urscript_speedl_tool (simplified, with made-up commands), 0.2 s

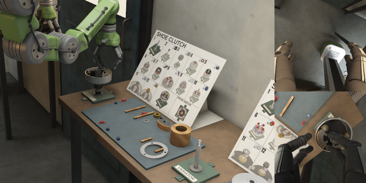R -90 611 1520, 1 100 -1, -99 1 14, 38, tips 19 -27 146, 18 27 146, -18 27 146, -18 -27 147. L -403 595 1816, 0 100 0, 82 0 -58, 126, tips 18 74 147, 18 -74 147, -18 -74 147, -18 74 147. Base. Camera 762, 2 43 90, 100 -5 0

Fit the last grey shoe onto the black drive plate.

right: speedl(in_tool([0.093, -0.126, 0.001, 0.00, 0.02, 1.09]), a=5)
right: rq_move(171)
right: set_thumb([0.000, 0.000, 0.000])
right: set_index([0.000, 0.000, 0.000])
right: set_middle([0.000, 0.000, 0.000])
right: set_ring([0.000, 0.000, 0.000])
left: speedl(in_tool([0.000, 0.000, 0.000, 0.00, 0.00, 0.00]), a=5)
left: rq_move(0)
left: set_thumb([0.000, 0.000, 0.000])
left: set_index([0.000, 0.000, 0.000])
left: set_middle([0.000, 0.000, 0.000])
left: set_ring([0.000, 0.000, 0.000])
set_base([0.000, 0.000, 0.00])
